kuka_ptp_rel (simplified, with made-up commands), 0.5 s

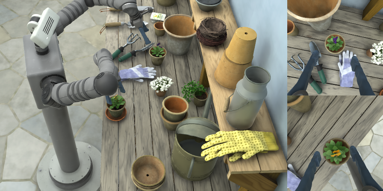R joints -42 145 59 140 -102 93 120, 348 -191 163, 17 -25 -95, -83 -56 0, 92. L joints 98 39 -79 97 -134 107 12, 631 172 236, 42 -8 -91, -19 -98 0, 101. Camera 114 -1382 1592, 20 62 -76, 96 -28 3

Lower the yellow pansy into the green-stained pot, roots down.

R: PTP_REL {A1 8.03, A2 -1.96, A3 3.65, A4 -3.22, A5 7.30, A6 7.05, A7 -9.50}
